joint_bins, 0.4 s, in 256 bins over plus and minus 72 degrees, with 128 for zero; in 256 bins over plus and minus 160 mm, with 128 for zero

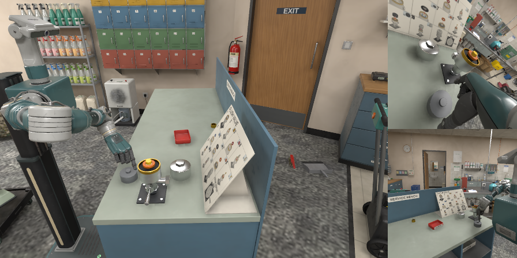R joints 107 42 -120 139 58 -96 138, 404 -139 86, 1 1 -100, 78 -63 0, 72, tips 15 -12 123, 15 106 124, 6 44 75, -10 40 70, -22 39 62. Torso joints 692. Base. Camera 701 -906 648, -1 89 -46, 100 0 -1

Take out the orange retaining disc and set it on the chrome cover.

134 132 133 128 136 127 121 126 128 143 129 127 116 129 128 128 128 128 129 125 128 128 127 128 128 128 128
